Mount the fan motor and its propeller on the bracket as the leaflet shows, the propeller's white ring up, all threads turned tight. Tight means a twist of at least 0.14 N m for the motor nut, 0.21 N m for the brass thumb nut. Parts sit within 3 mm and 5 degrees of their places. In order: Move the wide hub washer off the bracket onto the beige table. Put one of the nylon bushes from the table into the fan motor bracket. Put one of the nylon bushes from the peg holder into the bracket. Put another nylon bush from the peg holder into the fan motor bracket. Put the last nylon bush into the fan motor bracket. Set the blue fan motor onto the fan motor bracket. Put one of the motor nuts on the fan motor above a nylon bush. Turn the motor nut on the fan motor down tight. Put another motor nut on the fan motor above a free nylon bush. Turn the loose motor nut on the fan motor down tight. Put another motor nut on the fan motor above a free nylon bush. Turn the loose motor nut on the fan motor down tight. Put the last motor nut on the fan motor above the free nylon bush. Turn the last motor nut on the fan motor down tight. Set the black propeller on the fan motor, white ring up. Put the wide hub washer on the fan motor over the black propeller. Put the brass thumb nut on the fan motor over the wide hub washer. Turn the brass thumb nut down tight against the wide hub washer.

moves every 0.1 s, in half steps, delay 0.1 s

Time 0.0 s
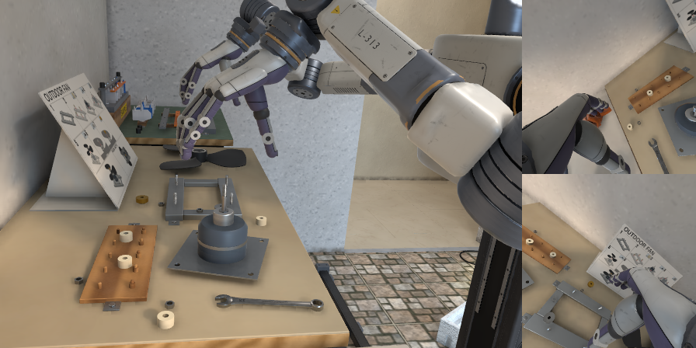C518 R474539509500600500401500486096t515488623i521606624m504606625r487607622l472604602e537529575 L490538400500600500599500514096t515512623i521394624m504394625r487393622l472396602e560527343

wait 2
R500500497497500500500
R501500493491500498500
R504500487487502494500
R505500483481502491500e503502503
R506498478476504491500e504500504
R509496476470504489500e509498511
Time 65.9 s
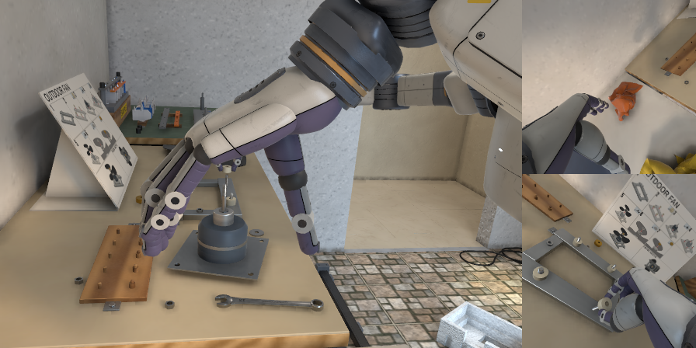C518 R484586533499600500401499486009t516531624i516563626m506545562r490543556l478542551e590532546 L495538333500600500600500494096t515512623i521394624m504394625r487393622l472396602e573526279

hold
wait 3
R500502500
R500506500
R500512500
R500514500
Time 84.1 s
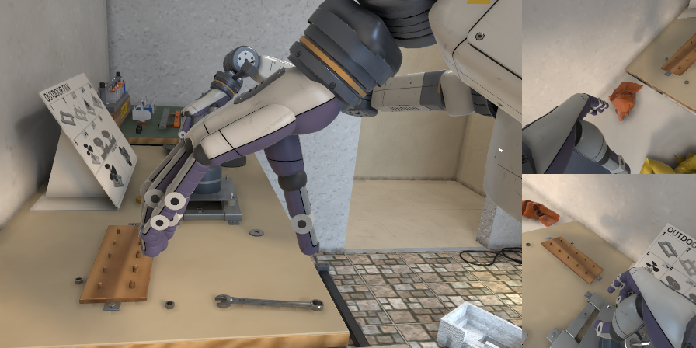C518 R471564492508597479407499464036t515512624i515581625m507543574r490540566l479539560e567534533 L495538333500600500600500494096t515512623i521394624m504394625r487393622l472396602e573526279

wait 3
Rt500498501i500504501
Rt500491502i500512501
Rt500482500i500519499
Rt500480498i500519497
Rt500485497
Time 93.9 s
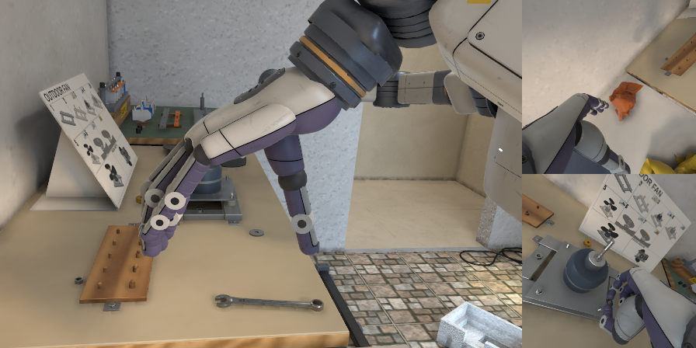C518 R484582532501600500400501509002t518534606i519558608m506545562r490543556l478542551e589531546 L495538333500600500600500494096t515512623i521394624m504394625r487393622l472396602e573526279

R496528510
hold
hold
R501500499
Rt502508496i501491494
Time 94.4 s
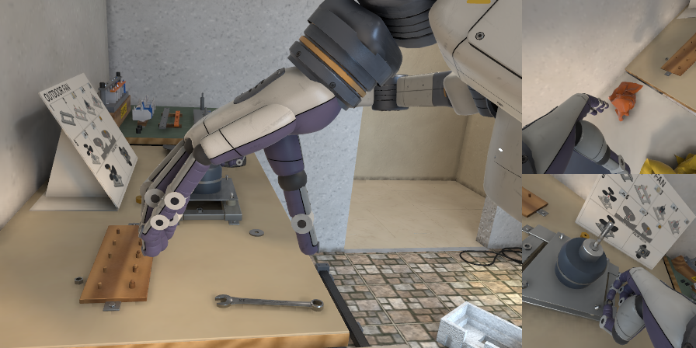C518 R484586534501600500400501509002t518534606i519558608m506545562r490543556l478542551e589533545 L495538333500600500600500494096t515512623i521394624m504394625r487393622l472396602e573526279

R500502500
R501514499e501496501
R501526499
R501528499
R501522499499500501500
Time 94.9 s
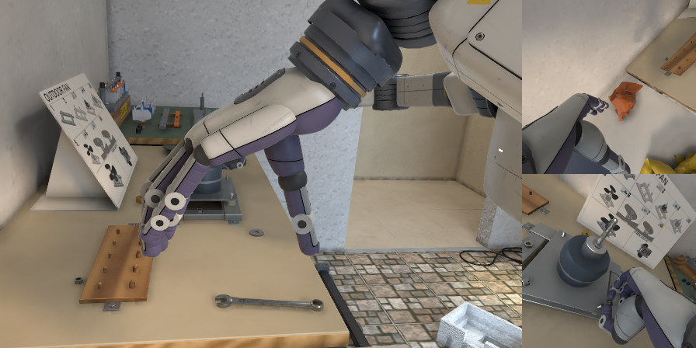C518 R484589533501600500400501509002t519534606i519558607m506545562r490543556l478542551e589532545 L495538333500600500600500494096t515512623i521394624m504394625r487393622l472396602e573526279

R501514499
hold
hold
hold
R499500499
R499500499501500499500
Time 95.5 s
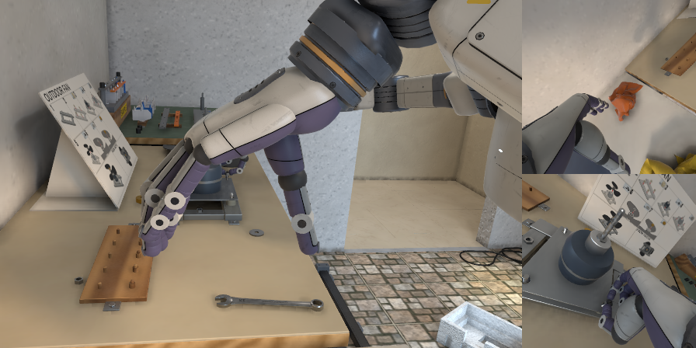C518 R484592533500600500400500509002t519534606i519558607m506545562r490543556l478542551e589533545 L495538333500600500600500494096t515512623i521394624m504394625r487393622l472396602e573526279

R499502499
R500506500
R500508500
R500510500
R500510500
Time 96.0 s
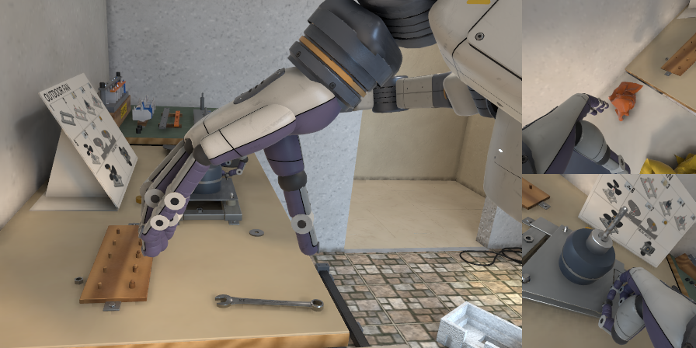C518 R484593533501600500400501509002t519534606i519558607m506545562r490543556l478542551e589534545 L495538333500600500600500494096t515512623i521394624m504394625r487393622l472396602e573526279

R500510500
R500508500
R500500500
hold
hold
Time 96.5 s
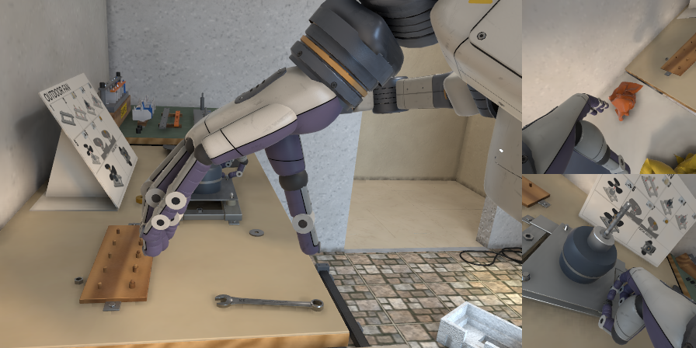C518 R484594533501600500400501509002t519534606i519558607m506545562r490543556l478542551e589534545 L495538333500600500600500494096t515512623i521394624m504394625r487393622l472396602e573526279

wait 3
Rt500506498i501494497
Rt500502499i500498499
Rt500499500i500501500
Rt500496500i500504500
hold
hold
R500500497t499500500i499502500m500499504r500498504l500499503
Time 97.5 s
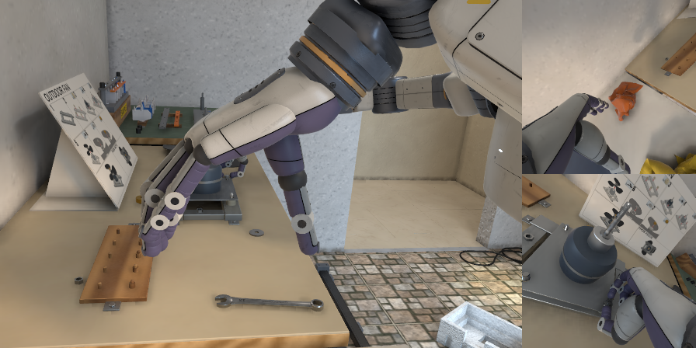C518 R484594533501600500400501509008t519530606i519561607m506545562r490543556l478542551e589534545 L495538333500600500600500494096t515512623i521394624m504394625r487393622l472396602e573526279

R499502486500500506500m500499506
R506504476500500508500r500498507l501498506
R523504483500500500500m500500506r500500504
R535502497498500487500m500500506r500500504l500500503
R515500511499500483500m500500505r500500502l500500502
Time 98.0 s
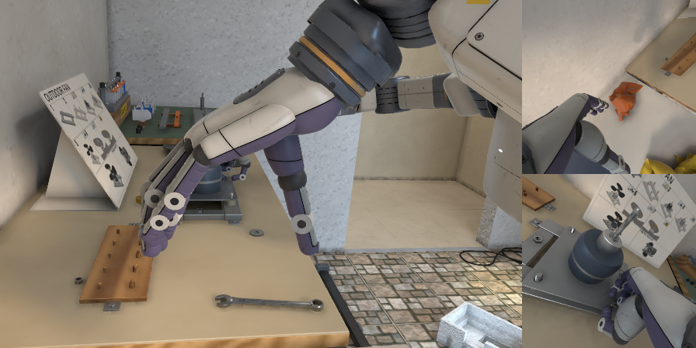C518 R488595530501600500400501509008t518531606i518563608m506543571r490541563l479540557e591533546 L495538333500600500600500494096t515512623i521394624m504394625r487393622l472396602e573526279

R489500515499500486500m500500503r500500502l500500502
R483502522i499500500r500500502
R491502524
R505502524r500499501
R511500521
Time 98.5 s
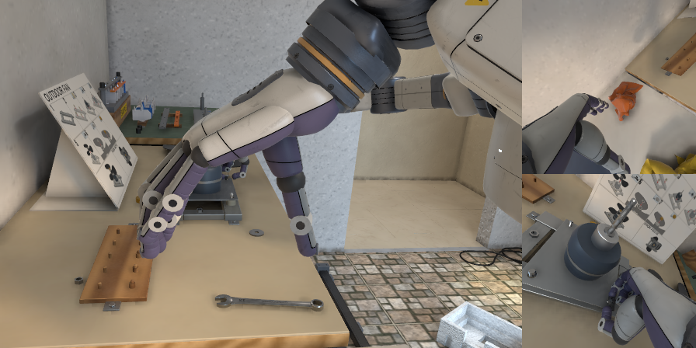C518 R486595534507600500401507509008t518531606i517565608m506543574r490541565l478539559e588534545 L495538333500600500600500494096t515512623i521394624m504394625r487393622l472396602e573526279

R516500515500500506500i500498500
R506500508501500511500
R466500504503500524500i500496499
R434500502503500532500
R460502493501500528500i500499499
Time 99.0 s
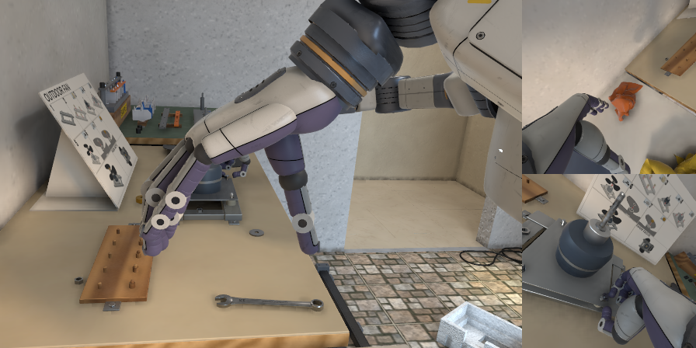C518 R483595536496600501400496509008t518531606i518563608m506543574r490540566l478539559e591534546 L495538333500600500600500494096t515512623i521394624m504394625r487393622l472396602e573526279

R505500486501500520500
R523498478
R513498474
R496498475t504500500
R486500479t503501500
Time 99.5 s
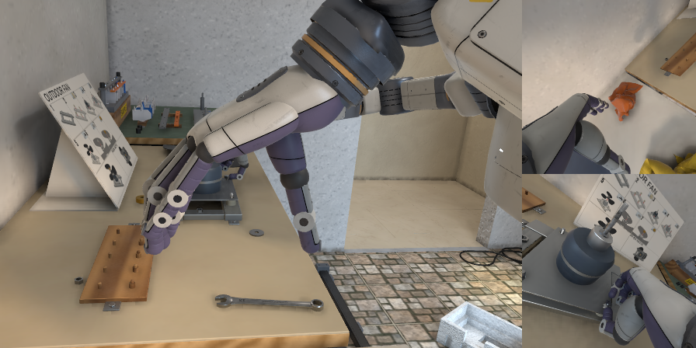C518 R482595533485599502402485509008t517530607i518563607m506543574r490540566l478539559e593535546 L495538333500600500600500494096t515512623i521394624m504394625r487393622l472396602e573526279

R482500487500500494500t502502499
R493500493498500487500
R535500497497500476500
R568500500497500468500
R541498505499500472500t499500500
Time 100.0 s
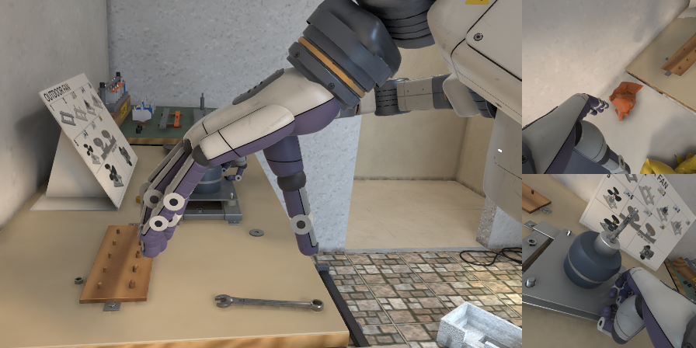C518 R485595530496600500401496509007t519531606i518563607m506543574r490540566l478539559e590535545 L495538333500600500600500494096t515512623i521394624m504394625r487393622l472396602e573526279

R494498513499500483500
R476502524500500492500t499499500
R486504528i499502501
R503504530
R514502529i499502502
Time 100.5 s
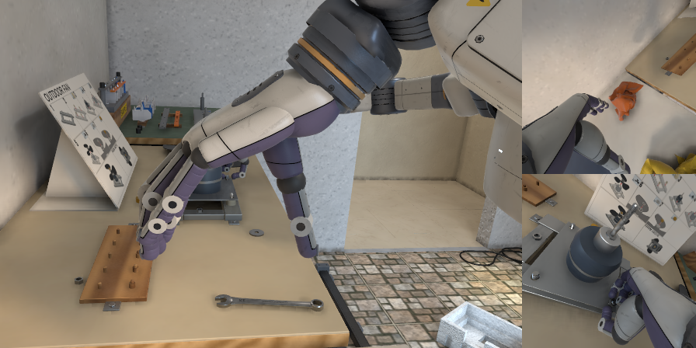C518 R485595532507600499401507508008t518531606i518564607m506543574r490540566l478539559e588535544 L495539332500600500600500494096t515512623i521394624m504394625r487393622l472396602e573526279

R516502518500502506500i500499501
R507502507501502511500
R465500503503500524500i500497499
R434500502503500532500e481512491
R459502495503500527500i500498499
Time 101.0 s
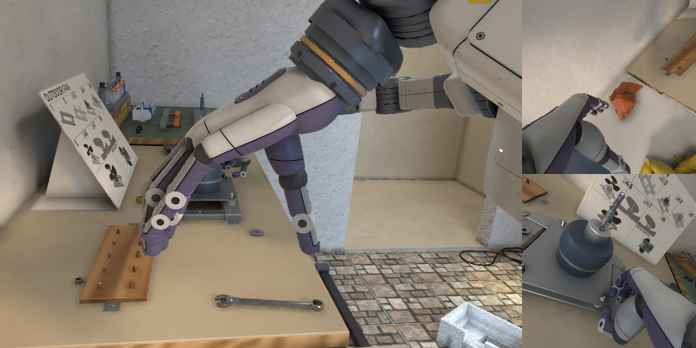C518 R483595536496600501401496509008t518530606i517564609m506543574r490540566l478539559e591534546 L495538333500600500600500494096t515512623i521394624m504394625r487393622l472396602e573526279

R505500486502500518500
R523500478500500508500t502502500i500500499
R513498474
R496498475t504501501
R488500481
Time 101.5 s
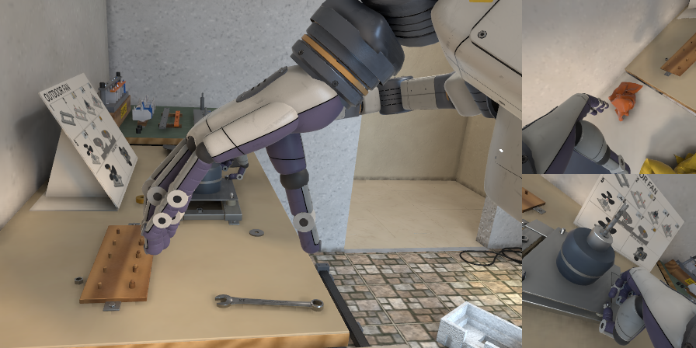C518 R483595533485599502402485509009t516529607i518563607m506543574r490540566l478539559e593534546 L495538333500600500600500494096t515512623i521394624m504394625r487393622l472396602e573526279

R482502487500500494500
R488502495498500490500t501503499
R513500501498500485500
R536500508499500483500
R526498513t499501499
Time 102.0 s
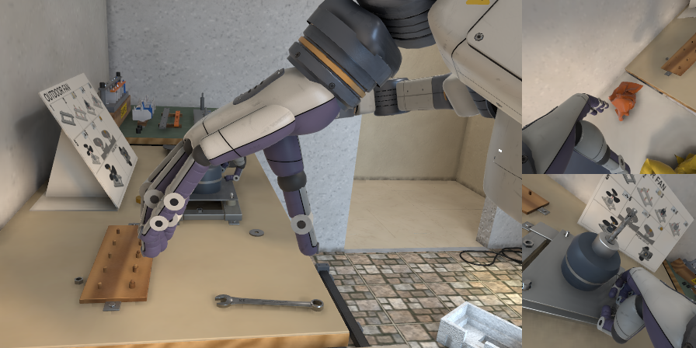C518 R482595531493600501401493509006t519532606i518563607m506543574r490540566l478539559e590535545 L495538333500600500600500494096t515512623i521394624m504394625r487393622l472396602e573526279

R503500514t499499500
R492500509t498499500
hold
Rt499499500
hold
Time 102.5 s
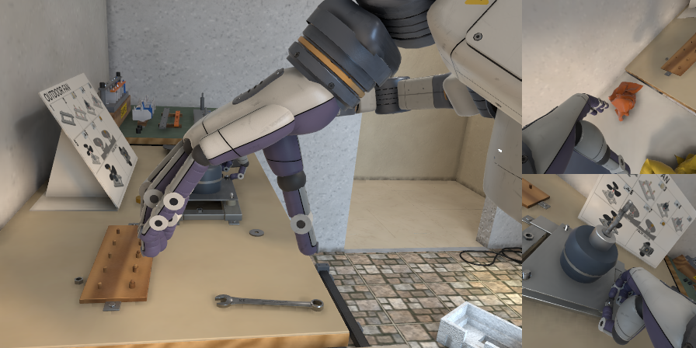C518 R484595533496600501401496509007t517531606i518563607m506543574r490540566l478539559e591534546 L495538333500600500600500494096t515512623i521394624m504394625r487393622l472396602e573526279

hold
R498500493499500499500
R498502482
R510500480500500494500
R532500489501500487500
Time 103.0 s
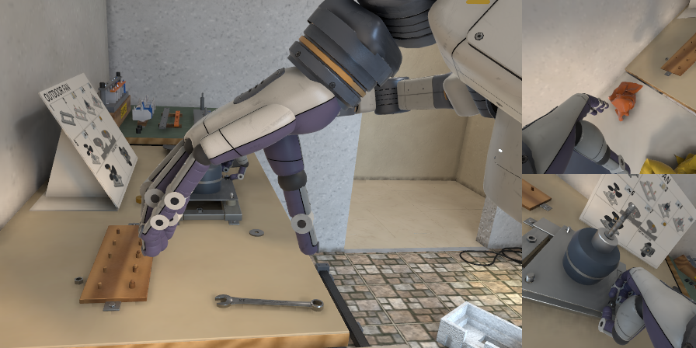C518 R484595531496600500400496509008t517531606i518563607m506543574r490540566l478539559e590534545 L495538333500600500600500494096t515512623i521394624m504394625r487393622l472396602e573526279

R527498503499500483500
R501500511498500485500
R482502519498500490500i500499500
R486502525i500500501
R498502528i499501502
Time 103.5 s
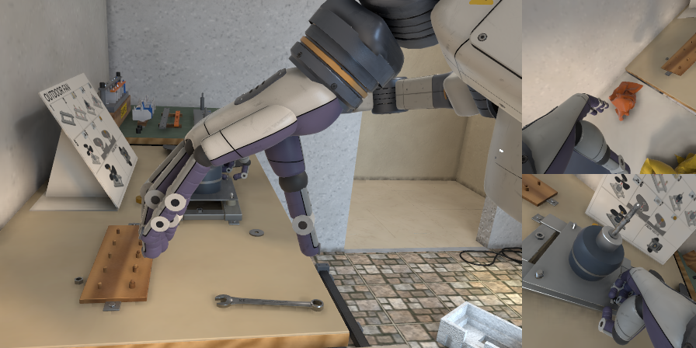C518 R486595531507600499401507508007t517531606i518562606m506543574r490540566l478539559e588534545 L495539332500600500600500494096t515512623i521394624m504394625r487393622l472396602e573526279

R509502532i499502502
R515504528501502501500
R518502513500500506500
R487500505501500517500i500497499
R441500503503500530500
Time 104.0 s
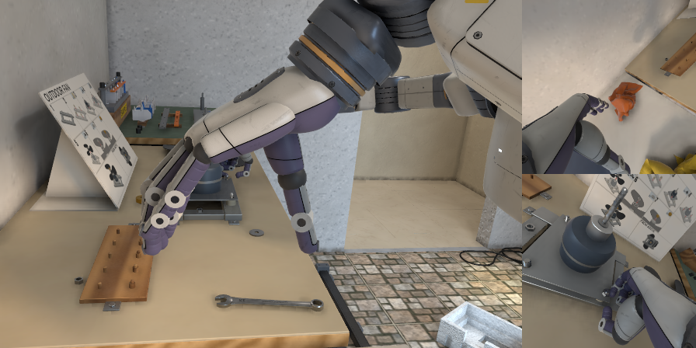C518 R488595536505600500401505509008t517531606i517565609m506543574r490540566l478539559e590533546 L495538333500600500600500494096t515512623i521394624m504394625r487393622l472396602e573526279

R439500496503500532500
R487502491503500524500
R520500481
R520498475500500506500t503501500
R504498474t504500501
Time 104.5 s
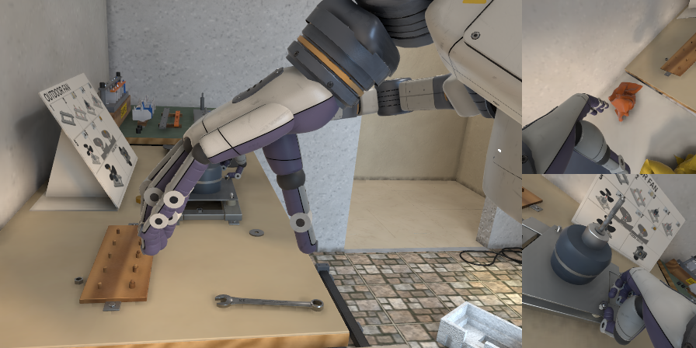C518 R482595534486599502401486509008t515530606i518563608m506543574r490540566l478539559e593535546 L495538333500600500600500494096t515512623i521394624m504394625r487393622l472396602e573526279

R492500479t504501500
R484502485498500496500
R481502491498500493500t502502499
R513500495499500483500
R559500497499500469500
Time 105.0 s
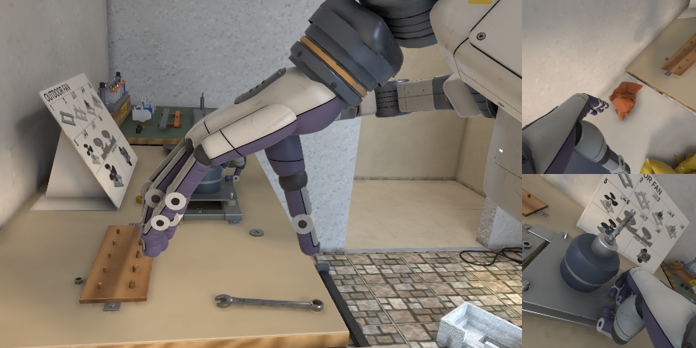C518 R480595531488599501401488509008t520530607i518563608m506543574r490540566l478539559e590536545 L495538333500600500600500494096t515512623i521394624m504394625r487393622l472396602e573526279

R561500501497500468500t499501500
R513498509499500477500t498500500
R478500521501500487500i500499499
R479502526500502494500
R497504530
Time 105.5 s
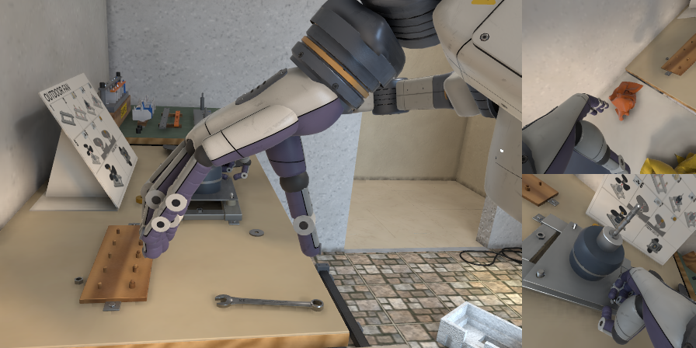C518 R486595531507600499401507508006t518531606i518561606m506543574r490540566l478539559e588535544 L495539332500600500600500494096t515512623i521394624m504394625r487393622l472396602e573526279

R510504531
R517504526500502503500i500500501
R516500512499500507500i500498500
R487500505501500517500
R439500501503500530500i500497499e483510492
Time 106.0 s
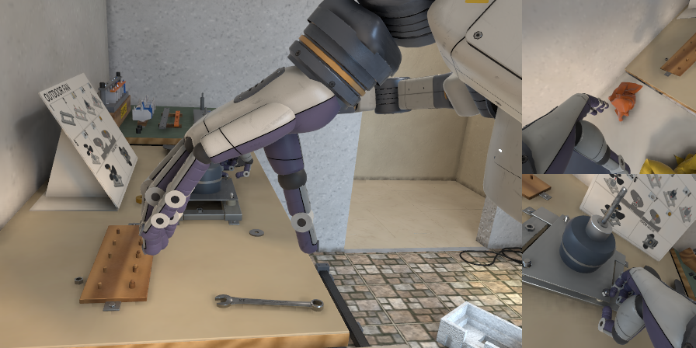C518 R487595536502600500400502509008t518531606i517564608m506543574r490540566l478539559e591534546 L495538333500600500600500494096t515512623i521394624m504394625r487393622l472396602e573526279

R440502497504500531500
R488500492503500524500i500499500
R520500481
R522498476
R504498474t503499500
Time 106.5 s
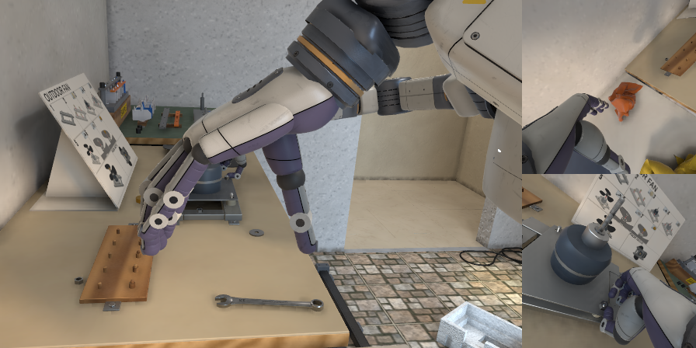C518 R482595535486599501401486509007t515531606i518563608m506543574r490540566l478539559e592534546 L495538333500600500600500494096t515512623i521394624m504394625r487393622l472396602e573527279

R492500476t504500500
R485502484
R481500491500500494500t502502499
R500500500498500487500
R527500506498500482500
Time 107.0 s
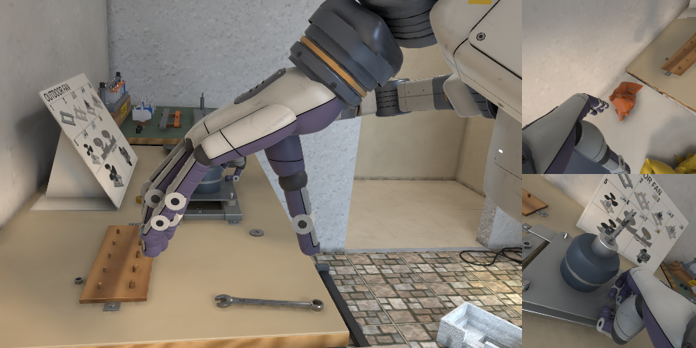C518 R480595531489599501401489509007t520531606i518563608m506543574r490540566l478539559e590536545 L495538333500600500600500494096t515512623i521394624m504394625r487393622l472396602e573527279

R536500511499500486500t499501500
R516500515500500492500t498500500
R498500511
Rt499499500
Ri500500499
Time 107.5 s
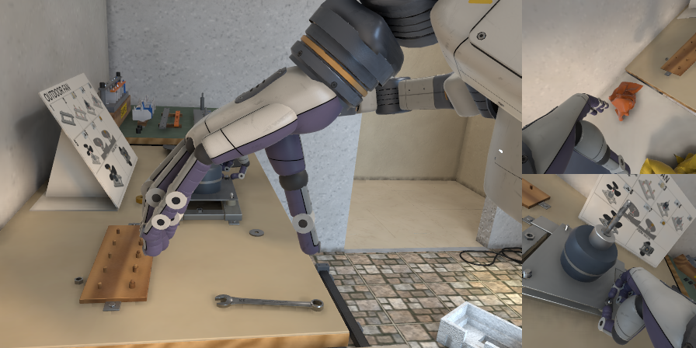C518 R484595533496600500400496509007t518532606i518563608m506543574r490540566l478539559e591534546 L495538333500600500600500494096t515512623i521394624m504394625r487393622l472396602e573527279

R500500500
hold
R500500497
R498502487
R502502477501500499500
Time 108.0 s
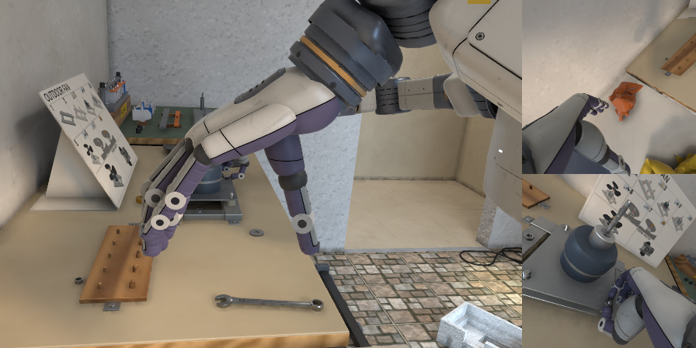C518 R484595533496600500400496509007t518531606i518563608m506543574r490540566l478539559e591535545 L495538333500600500600500494096t515512623i521394624m504394625r487393622l472396602e573527279

R522500482501500493500
R534500496499500486500
R515500511498500485500
R488500516498500487500
R481502524
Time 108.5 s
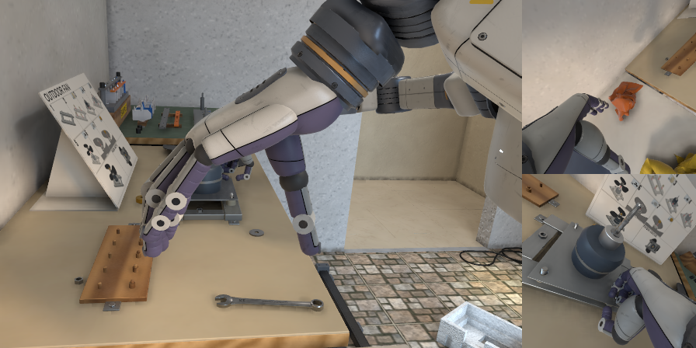C518 R487595530505600499401505509007t518531606i518562606m506543574r490540566l478539559e589535545 L495538332500600500600500494096t515512623i521394624m504394625r487393622l472396602e573527279

R491502527501502496500
R506504529i499502502
R514504529500502500500
R518502516500500506500
R507500507501500511500i500497500
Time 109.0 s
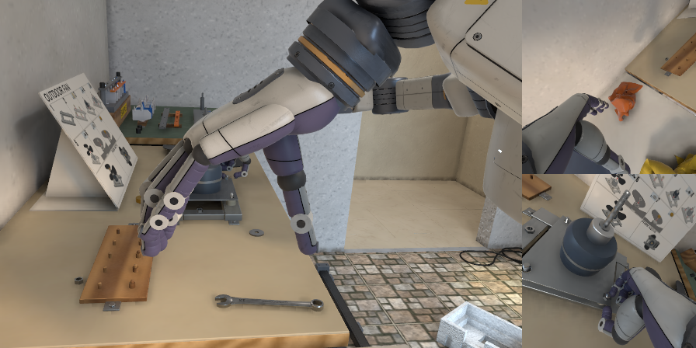C518 R488595536506600500401506509008t518531606i517565608m506543574r490540566l478539559e590534545 L495538333500600500600500494096t515512623i521394624m504394625r487393622l472396602e573527279

R463500502503500524500
R431500502503500532500i500498500
R459502495503500527500i500499499
R505500486499500518500i500500499
R523500478t502501500
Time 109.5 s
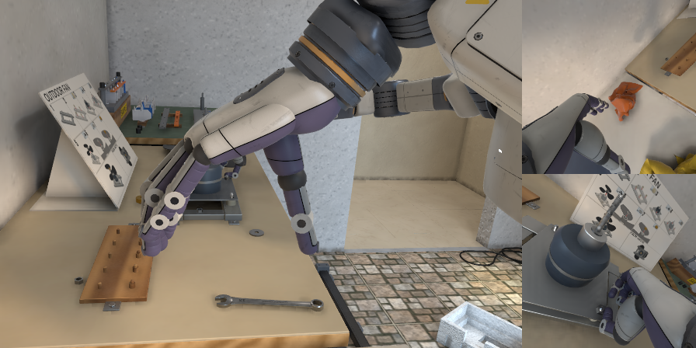C518 R481595536487599502401487510007t515531606i518563608m506543574r490540566l478539559e592536546 L495538333500600500600500494096t515512623i521394624m504394625r487393622l472396602e573527279

R513498474t503500501
R497498473t504499501
R489500476t505500500
R482502484500500497500t505501500
R488502489499500489500t504502499
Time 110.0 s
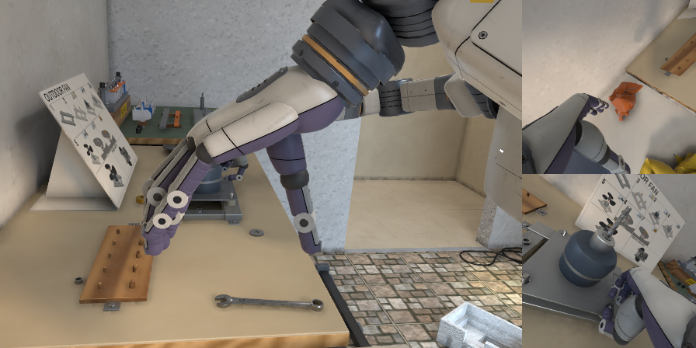C518 R482595532485599501402485509009t517530607i518563608m506543574r490540566l478539559e593535546 L495538333500600500600500494096t515512623i521394624m504394625r487393622l472396602e573527279

R532502494497500476500
R565502497497500468500
R543500507499500472500t498500500
R495498514501500482500
R476502524
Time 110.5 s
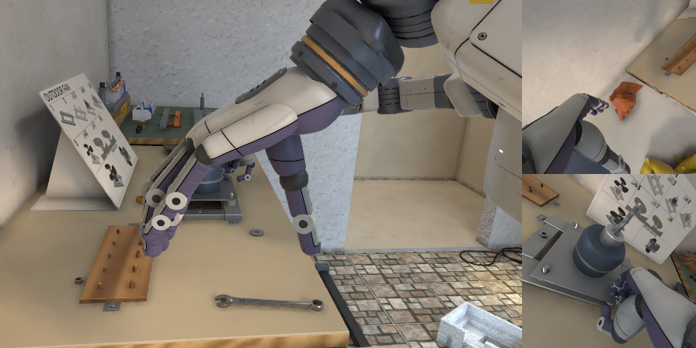C518 R488595530505600500401505509006t519531606i518562607m506543574r490540566l478539559e590535545 L495538332500600500600500494096t515512623i521394624m504394625r487393622l472396602e573527279

R486502528
R501504531
R510502534i498505504e510484507
R516504536502502504500t499500500i498505504e520484510
R509504538502504510500i498505504
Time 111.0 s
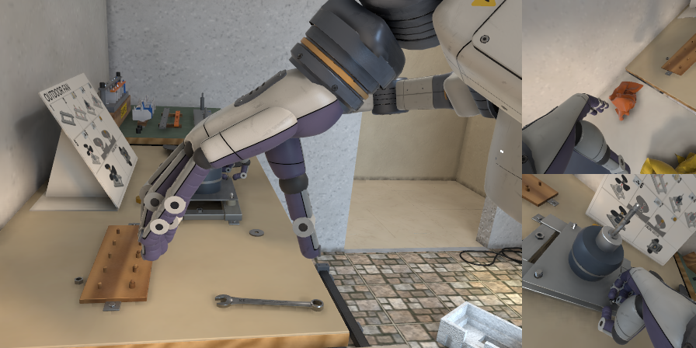C518 R486595531506600499400506507006t518531607i519561606m506543574r490540566l478539559e588535544 L495539332500600501600500494096t515512623i521394624m504394625r487393622l472396602e573527279

R469506540502504521500i498505503
R440506540504506531500i497505503
R462504533504506528500i497508504
R501504493498500520500i500500499
R517502478t501501499i501497498
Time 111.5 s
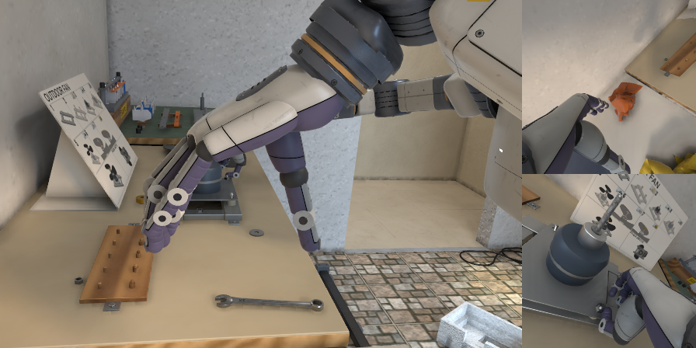C518 R480595537488599502401488509009t517531607i517567610m506543574r490540566l478539559e590536545 L495538334500600500600500494096t515512623i521394624m504394625r487393622l472396602e573527279

R512500475
R499500475500500503500t504499500
R489500476500500500500t506501500
R482502487498500496500
R483502489498500490500t504503499
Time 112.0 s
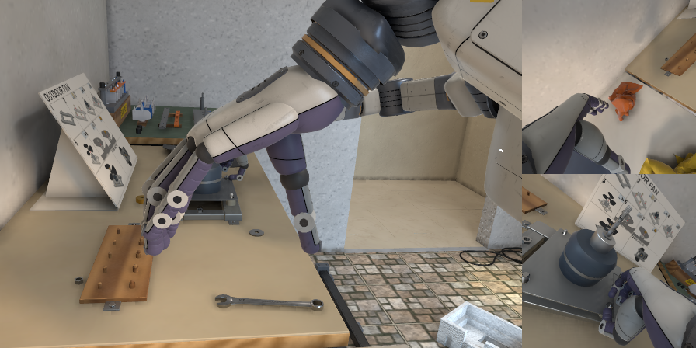C518 R482595532486599501401486509010t517529607i518563608m506543574r490540566l478539559e592536546 L495538333500600500600500494096t515512623i521394624m504394625r487393622l472396602e573527279

R507502498499500486500
R529502504499500483500
R525500512t500502499
R503498514t498500500
R493500510
